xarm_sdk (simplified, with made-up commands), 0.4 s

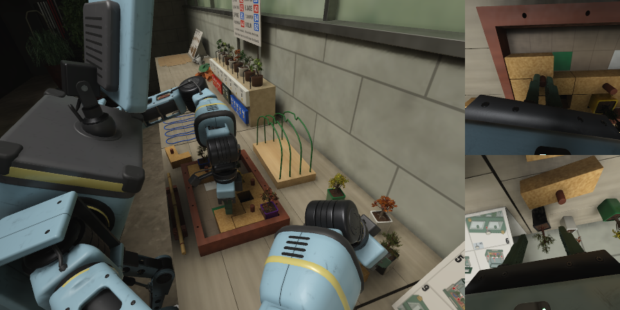R 649 -353 107, 64 4 -77, -6 100 1, 64. L 398 -78 65, 0 1 -100, 27 96 0, 13. Base. Camera 293 -581 601, 21 80 -56, 95 -31 -8
right.set_servo_cartesian([648.6, -352.9, 106.8, 179.6, 40.1, -176.9])
right.set_gripper_position(493)
left.set_servo_cartesian([398.4, -78.3, 65.1, 179.7, -0.4, 164.4])
left.set_gripper_position(98)
base.move(0.0, 0.0, 0.0)

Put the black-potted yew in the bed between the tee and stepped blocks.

right.set_servo_cartesian([650.5, -353.6, 104.2, 179.6, 40.1, -176.7])
left.set_servo_cartesian([398.5, -78.3, 69.1, 179.7, -0.4, 164.3])
left.set_gripper_position(175)
base.move(-0.1, 0.1, 0.0)
